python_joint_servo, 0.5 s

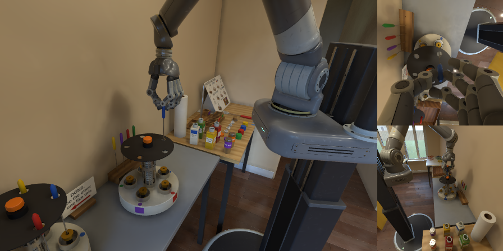R joints -41 37 -72 117 26 75 118, 497 -100 400, -1 12 -99, -97 24 4, 8, tips 0 -16 176, 30 25 178, 0 15 179, -30 -12 158. Torso joints 933. Base. Camera 369 643 677, 3 -90 -44, -100 -6 5
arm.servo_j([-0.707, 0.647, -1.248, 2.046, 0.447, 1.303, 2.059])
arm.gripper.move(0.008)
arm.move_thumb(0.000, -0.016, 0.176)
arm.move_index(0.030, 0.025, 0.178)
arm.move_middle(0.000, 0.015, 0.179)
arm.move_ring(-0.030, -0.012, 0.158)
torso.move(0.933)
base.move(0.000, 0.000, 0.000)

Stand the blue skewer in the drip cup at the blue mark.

arm.servo_j([-0.625, 0.746, -1.130, 2.093, 0.635, 1.180, 1.992])
arm.gripper.move(0.000)
arm.move_thumb(0.000, -0.013, 0.175)
arm.move_middle(0.000, 0.008, 0.176)
